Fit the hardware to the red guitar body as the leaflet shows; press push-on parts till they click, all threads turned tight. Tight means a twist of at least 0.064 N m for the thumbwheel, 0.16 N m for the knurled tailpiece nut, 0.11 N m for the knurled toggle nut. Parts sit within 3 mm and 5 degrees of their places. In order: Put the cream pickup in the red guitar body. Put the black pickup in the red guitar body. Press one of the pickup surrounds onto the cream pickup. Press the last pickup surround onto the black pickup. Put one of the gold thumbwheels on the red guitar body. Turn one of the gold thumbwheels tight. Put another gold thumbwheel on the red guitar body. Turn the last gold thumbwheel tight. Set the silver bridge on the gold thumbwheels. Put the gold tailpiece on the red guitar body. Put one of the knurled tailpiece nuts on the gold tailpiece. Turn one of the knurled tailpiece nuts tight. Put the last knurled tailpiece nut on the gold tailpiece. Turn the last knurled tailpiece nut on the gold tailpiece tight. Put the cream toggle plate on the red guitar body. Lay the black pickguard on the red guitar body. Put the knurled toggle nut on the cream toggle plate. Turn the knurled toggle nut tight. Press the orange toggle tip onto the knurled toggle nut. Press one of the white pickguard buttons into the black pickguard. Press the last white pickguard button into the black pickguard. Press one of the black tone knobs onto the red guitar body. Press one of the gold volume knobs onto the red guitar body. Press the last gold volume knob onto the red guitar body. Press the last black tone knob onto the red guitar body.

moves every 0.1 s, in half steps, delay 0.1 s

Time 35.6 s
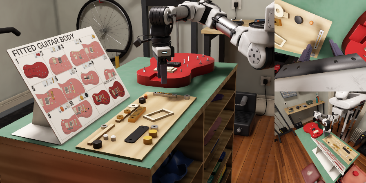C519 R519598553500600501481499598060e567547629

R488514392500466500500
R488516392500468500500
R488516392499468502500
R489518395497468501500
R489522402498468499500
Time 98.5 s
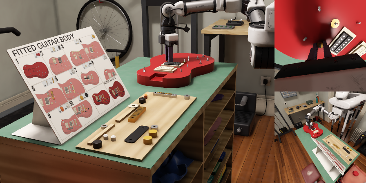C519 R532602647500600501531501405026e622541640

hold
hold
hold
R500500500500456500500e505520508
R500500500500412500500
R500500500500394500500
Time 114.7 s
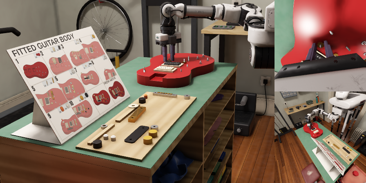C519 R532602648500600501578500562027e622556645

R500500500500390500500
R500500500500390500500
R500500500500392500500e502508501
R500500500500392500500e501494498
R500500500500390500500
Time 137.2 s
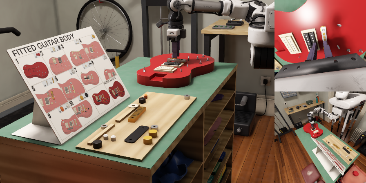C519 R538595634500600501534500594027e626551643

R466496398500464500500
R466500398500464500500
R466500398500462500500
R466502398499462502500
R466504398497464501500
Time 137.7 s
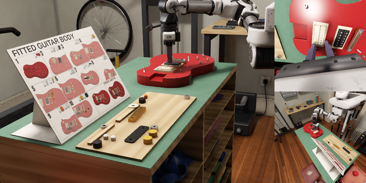C519 R529594607500600501500499600029e609549643

R464504397498464499500
R465506395500462500500
R467506396500462500500
R468508399500464500500
R466508398497464501500
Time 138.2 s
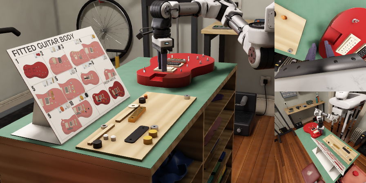C519 R520596580500600501467499594029e585547638

R466508398497464501500
R466508398500462500500
R466510398500462500500
R466512398499464502500
R465512399499464502500e414514437
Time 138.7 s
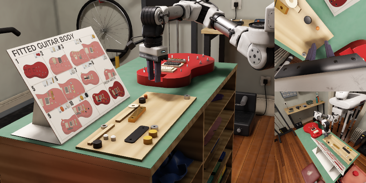C519 R511598553500600500437500578029e561547624

R465514399500464500500
R466516398500462500500
R466518398499462502500
R467518403499464502500
R469520411499468502500
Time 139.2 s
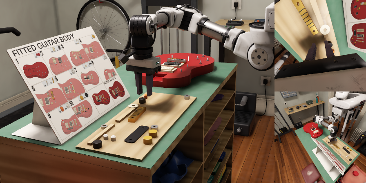C519 R502602526500600500415499552029e541550604

R476522427499474502500
R485522451499480502500
R492516474500488500500
R496506491
hold
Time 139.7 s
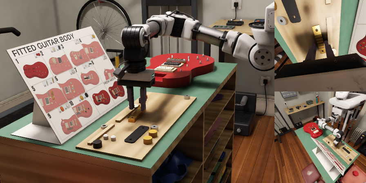C519 R497607512499600500407499535029e534553594

R500500500
hold
R500506500
R499514502
R499520502
R500520500
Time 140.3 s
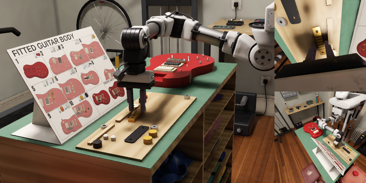C519 R497608512499600500406499535029e534554594

R501514498
hold
hold
R500500500500500500483
hold
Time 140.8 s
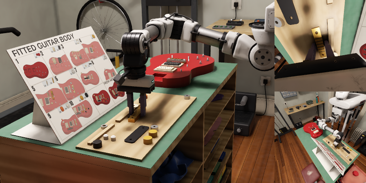C519 R497611512499600500406499535029e534555594

hold
hold
hold
hold
R502478504500498500500
R504458512500494500500
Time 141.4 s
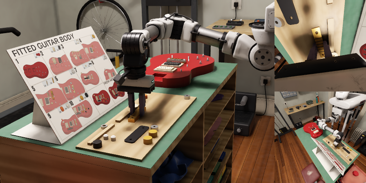C519 R497610512499600500406499535021e534555594

R512450538500486500500
R521454569500476500500
R530462590500472500500
R533470600500472500500
R537476602501470498500
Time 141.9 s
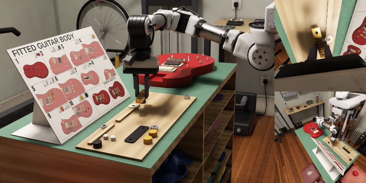C519 R503599530498600500401498515021e545551610

R536482603501470498500
R536484603501470498500
R536486603500470500500
R536488603500470500500e586500566
R535490605501470498500e589496558
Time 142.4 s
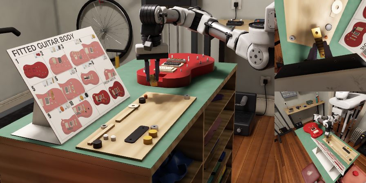C519 R512595554498600500400498490021e560554626

R535490605501470498500e596492553
R535492605501470498500e600492547
R536494603501472498500e597500540
R536494603500472500500e600496532
R536496603500470500500e596504527
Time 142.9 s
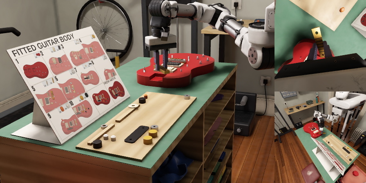C519 R521593582499600500407499464021e585553640

R536496603501470498500e594498519
R536496603501470498500e593494512
R535496605500470500500e586500508
R535498605500470500500e583494501
R535500605500470500500e573502500
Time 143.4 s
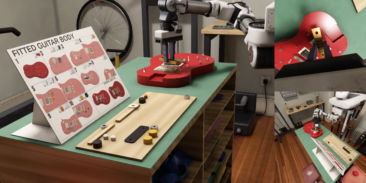C519 R531592610499600500420499440021e610553645

R536500603503470499500e568500496
R536502603502470501500e561494492
R536502603502470501500e551502493
R534504602500470500500e540520499
R531508596501472498500
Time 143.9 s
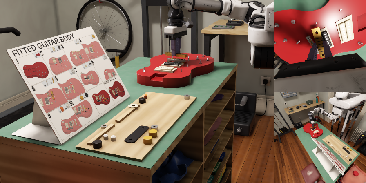C519 R541593640499600500442499419021e630555643

R528510585503476499500e525506497
R523512563502482501500e524486491
R515512542500486500500e516488493
R506508520
hold
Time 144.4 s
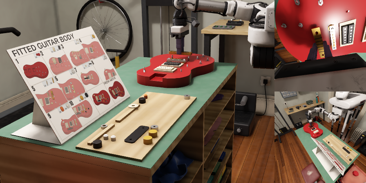C519 R546595655499600500455500411021e635555642

R500500500
hold
hold
R498502499502500501500
R498506499
R498506499
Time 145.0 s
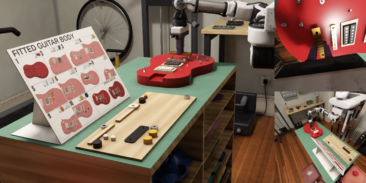C519 R546596655499600501455501411021e635555642

R500506500
R500506500
R500506500
hold
hold
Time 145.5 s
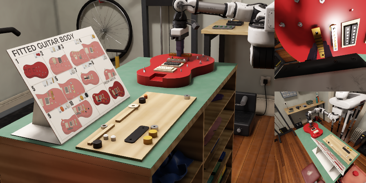C519 R546598655499600501455501411021e635556643

hold
R500506500
R500512500
R500518500
R500518500
R500516500
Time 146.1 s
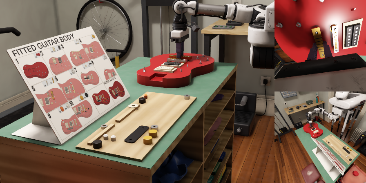C519 R546601655499600501455501411021e635557643

R500512500
R501508498
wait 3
R500502500500500500510
R500502500500500500507
hold
hold
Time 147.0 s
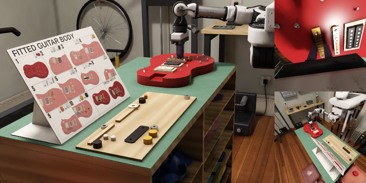C519 R546603655499600501455500411021e635558643

hold
hold
R501488498
R500468496
R498456473500500500505
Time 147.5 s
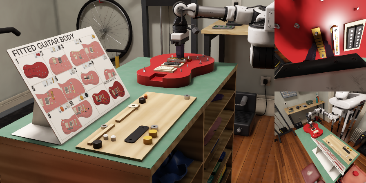C519 R546602654499600501455500411028e636558643

R496460437
R496472406
R497484393
R496492387
R494498386e483478497
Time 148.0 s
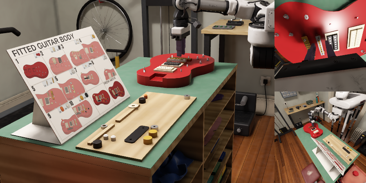C519 R545594637499600502455501411033e635552642

R494502386e476474497
R496506387e469476498
R494508386497500501500e461478500
R494510386e452476499
R495512385e436494506
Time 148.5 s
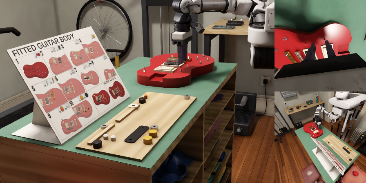C519 R544595604499600501455501411033e625544641

R495514385e420506508
R496516387e412504503
R495516389498500499500e398508499
R496518387e392500489
R495522389e383506481
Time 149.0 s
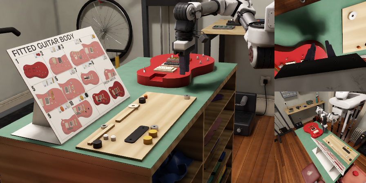C519 R543598577499600501455500411033e606545642

R494524394e383508474
R494526401e390506466
R496526421e405518468
R498524445e429528478
R500518469
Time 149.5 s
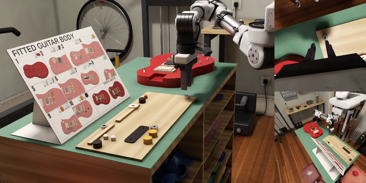C519 R541605551499600501455500411033e577546634

R500510488
hold
hold
R500510500
R500520500
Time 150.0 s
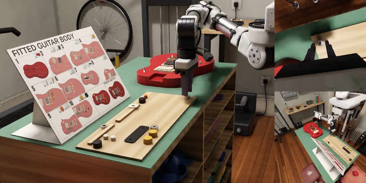C519 R541608547499600500455500411033e571549632

R500522500
R500518500
hold
hold
hold
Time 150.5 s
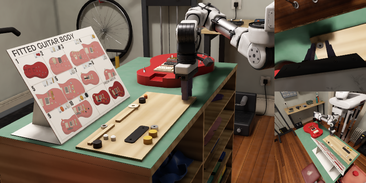C519 R541612547499600500455500411033e571550633

R500500500500500500480
hold
hold
hold
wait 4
R500480507
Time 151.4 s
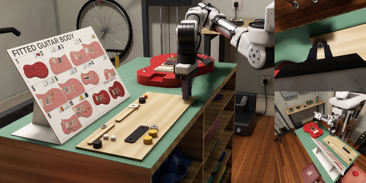C519 R541612547499600500455500411022e571550633

R502462520
R505452545500498500500
R509452571
R512458592500498500500
R514466600
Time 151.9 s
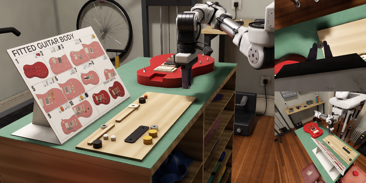C519 R542601558499600500456499410022e587552640

R514474604501498498500e606526534
R513478606501498498500e614504520
R515482607e615498511
R515484607502498501500e612488500
R514488609e602490494
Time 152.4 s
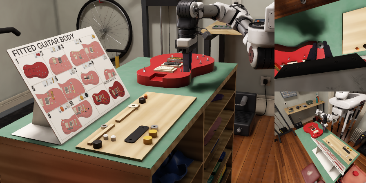C519 R546595583499600500457499410022e611555645

R514490609503498499500e592484488
R514492609501498498500e577496488
R515494607500498500500e569492483
R515498607500498500500e560488482
R514498609503498499500e545496487
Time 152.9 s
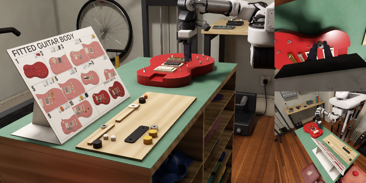C519 R550593612499600499459499409022e634553642

R514500609503498499500e531514495
R515504607502498501500e524524498
R513506599502498501500e516522500
R512510589e509516501
R507514565
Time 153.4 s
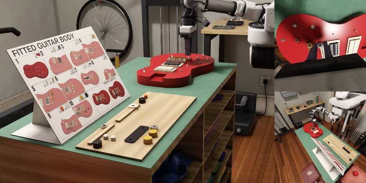C519 R554593640499600500461500408022e643556640

R503514542
R500510519500498500500
hold
hold
hold
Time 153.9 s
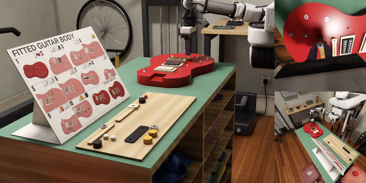C519 R556596650499600500462500408022e643559641

hold
R500504500
R500506500
R500508500
R500506500
R500506500
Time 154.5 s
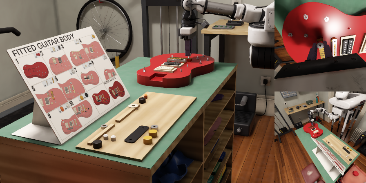C519 R555597650499600500462500408022e644559641

R500506500
hold
hold
hold
R500502500
R500506500
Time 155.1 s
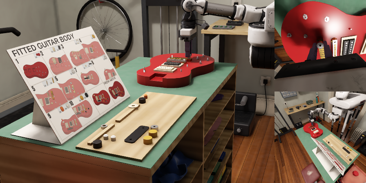C519 R555598650499600500462500408022e644560641

R500508500
R498506499
R498504499502500501500
hold
hold
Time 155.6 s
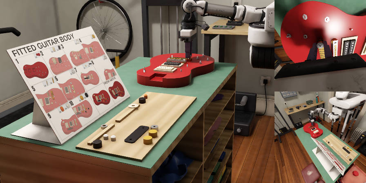C519 R556599650499600501461500408022e644560641

R498504499500544500500
R498504499500586500500
R498504499500606500500
R498504499500608500500
R498504499500608500500
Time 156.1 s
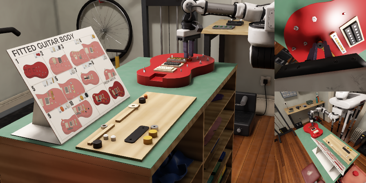C519 R556599650499600501412500453022e645555639

R498502499499608502500e503464488
R498502499499608502500
R498502499500608500500
R497502498499606502500
R497502498499606502500e499494497
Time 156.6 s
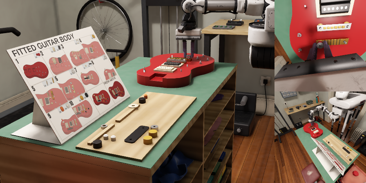C519 R556599650500600501408499538022e645548637

R497502498499606502500
R496502500499608502500e500510504
R496502500499608502500
R496502500499606502500e501508503
R496502500499606502500e501508503
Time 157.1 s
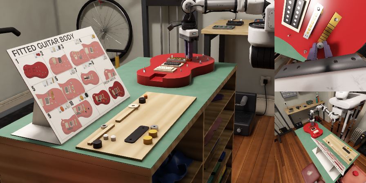C519 R556599650500600501489499599022e645546636

R496502500499608502500e502504501
R497502501499608502500e501506503
R497502501499608502500
R496502502501606503500e500500500
R496502502502606501500e499506502
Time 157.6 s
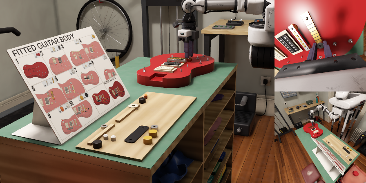C519 R556599650500600501570500572022e645546636

R496502502500608500500e500502500
R496502502499608502500e501506503
R499502502500608500500
R499502502500608500500e501506503
R499502502502608501500e502506501
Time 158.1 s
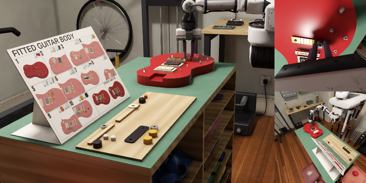C519 R556599650500600501598500483022e645545636

R499502502500606500500e501508503
R499502502500606500500e500502500
R499502502500604500500
R499502502500586500500
R499502502500562500510
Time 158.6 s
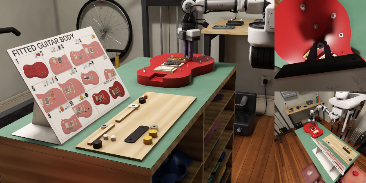C519 R555599650500600501538501407022e645544635

R499502502500534500507
hold
hold
hold
hold
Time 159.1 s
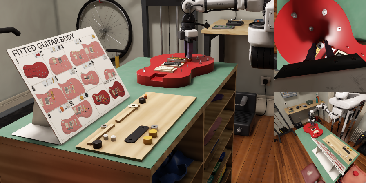C519 R555599650500600501523501403029e645542635

hold
hold
R501500498500454500500e504524509
R501500498500408500500
R500500500500388500500
R499500502500388500500
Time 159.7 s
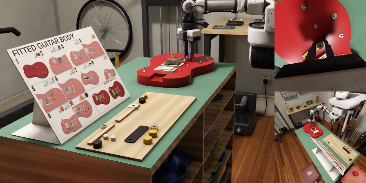C519 R555599650500600501561501421029e645546636

R500500500502388501500
R498500499500388500500
R498500499500386500500e496542514
R500500500500386500500e497530510
R500500500502388501500e500500500
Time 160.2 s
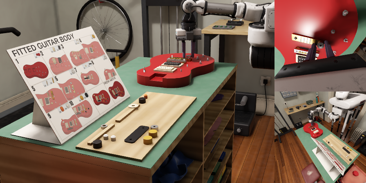C519 R555599650499600500597501523029e644557640

R500500500502388501500
R500500500500388500500e496506502
R500502500500388500500e498496499
R500500500500388500500
R500498500500386500500e498494499
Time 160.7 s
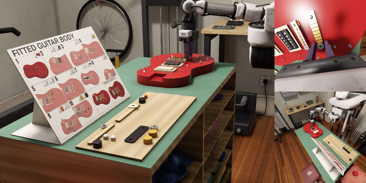C519 R555599650499600501531500595029e644557640

R499500502500386500500e501492498
R500500500502388501500
R500500500502388501500e501498498
R500500500500388500500e501496498
R500498500500388500500
